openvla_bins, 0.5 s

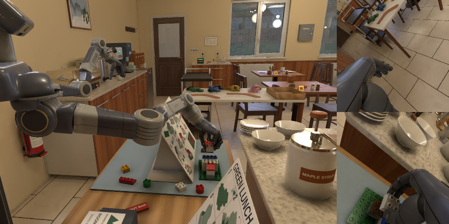R 184 154 1003, 3 96 28, 99 1 -12, 25, tips 13 27 124, 23 67 125, 6 67 125, -11 43 56, -22 42 51. L -332 -231 1468, 3 96 28, -55 25 -79, 96, tips 15 12 123, 21 -106 124, 4 -106 125, -13 -107 122, -28 -104 102. Base. Camera 548, -3 -96 -29

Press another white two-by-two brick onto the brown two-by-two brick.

129 132 129 128 128 128 29 129 128 128 128 128 128 128 128 128 128 128 128 128 128 128 128 128 128 128 128 128 255 128 128 128 128 128 128 128 128 128 128 128 128 128 128 128 128 128 128
